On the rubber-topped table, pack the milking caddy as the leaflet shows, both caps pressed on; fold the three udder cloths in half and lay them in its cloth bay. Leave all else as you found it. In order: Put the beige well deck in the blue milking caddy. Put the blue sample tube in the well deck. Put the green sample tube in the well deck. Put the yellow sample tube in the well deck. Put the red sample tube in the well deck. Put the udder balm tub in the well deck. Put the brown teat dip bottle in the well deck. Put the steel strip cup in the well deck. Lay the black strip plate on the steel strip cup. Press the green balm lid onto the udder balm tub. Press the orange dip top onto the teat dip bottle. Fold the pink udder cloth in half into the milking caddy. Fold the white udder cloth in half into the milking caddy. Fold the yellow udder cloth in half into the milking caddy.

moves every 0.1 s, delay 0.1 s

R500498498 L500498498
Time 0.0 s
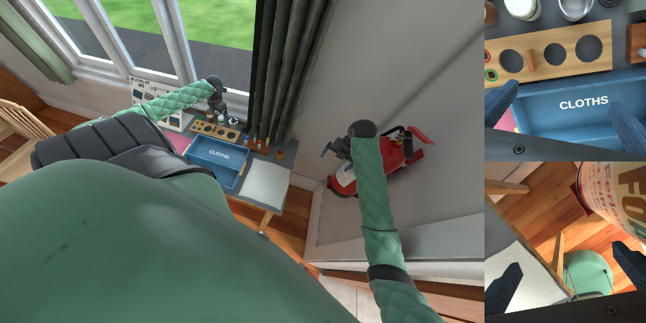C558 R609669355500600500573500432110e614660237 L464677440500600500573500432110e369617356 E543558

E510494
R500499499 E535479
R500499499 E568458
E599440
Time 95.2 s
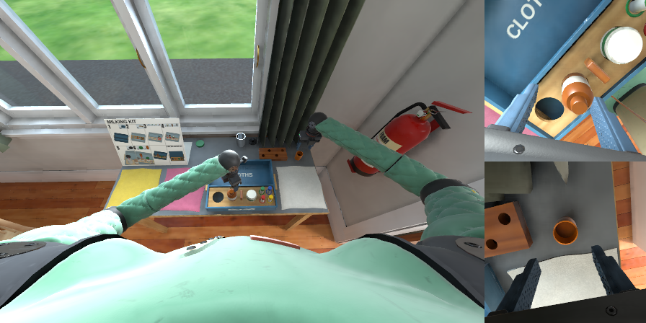C558 R591697400499600500600501501063e659622295 L487691344500600500555500417065e379662288 E500557

L504500548500484500500
L504500547501485500505
L504500548501484500500
L504501548501484500500
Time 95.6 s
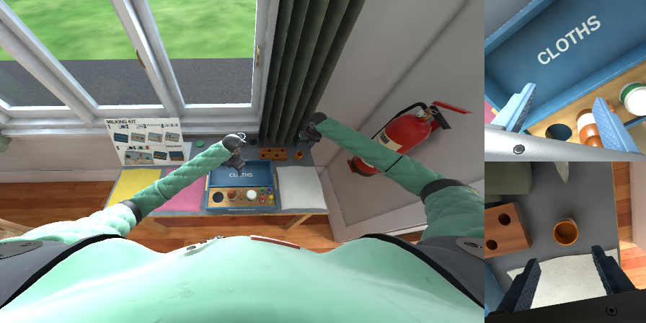C558 R591697400499600500600501501063e659622294 L489692365500600500573500432070e389663295 E500557

L504500547501485500500
L505500547501484500504
L504500547501484500500
L504500547501484500500
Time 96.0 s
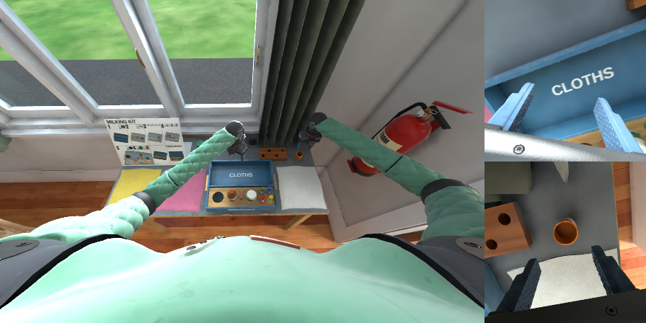C558 R591697400499600500600501501063e659622294 L491693386500600500587500452074e400662304 E500557

L504500547500484500500
L505500547501485500505
L505501547501485500500
L504500548501484500500
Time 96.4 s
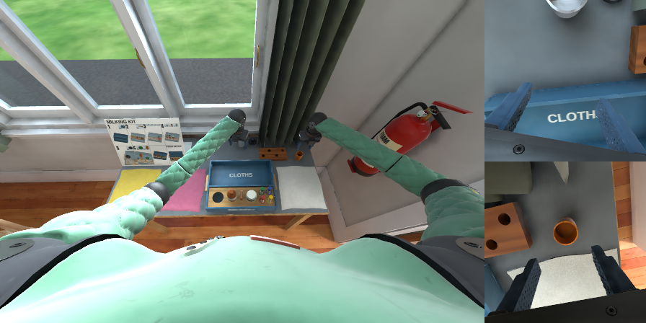C558 R591697399499600500600501501063e659622294 L494694409500600499597499476079e412659314 E500557

L504501547501484500500
L504503544501486500503
L503510536501489500500
L501517525501492501500
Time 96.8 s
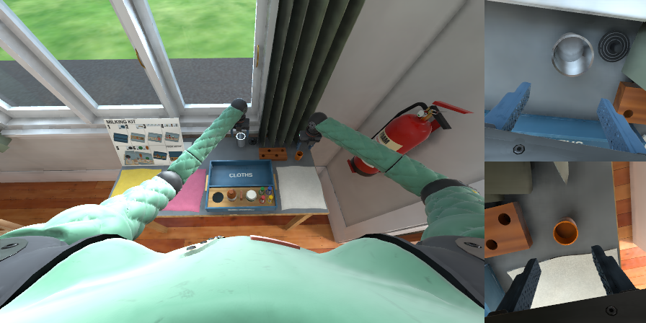C558 R590697399499600500600501501063e659622294 L496695426500600499600500495082e424654324 E500557

L500522513501495500500
L499522506
L499522502
L499519500
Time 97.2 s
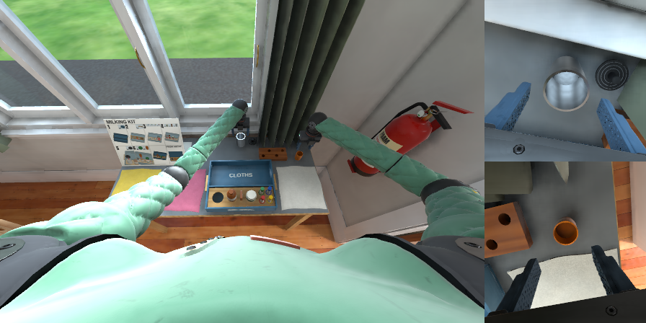C558 R590697399499600500600501501063e659622293 L496706432500600499600500501082e428654324 E500557

L499516499
L499513500
L499507500
hold
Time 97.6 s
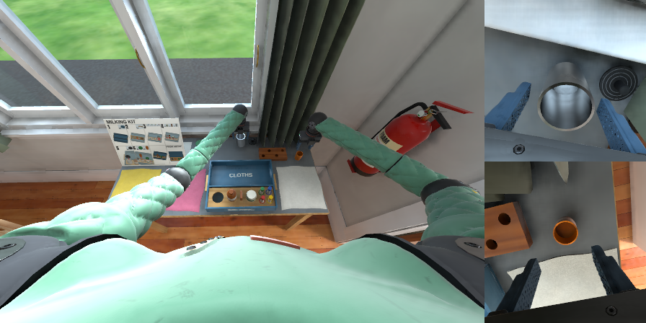C558 R590697399499600500600501501063e659622293 L496712432500600500600500501082e429654324 E500557

hold
hold
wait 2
L500498499500500500492
hold
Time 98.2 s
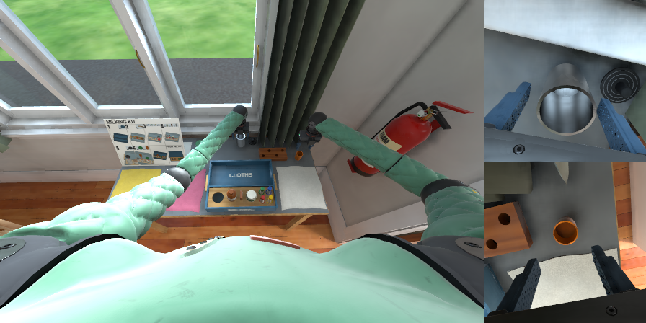C558 R590697399499600500600501501063e659622294 L496712432500600500600500501074e429654324 E500557

L500498498501500500492
hold
L499498499500500500492
hold
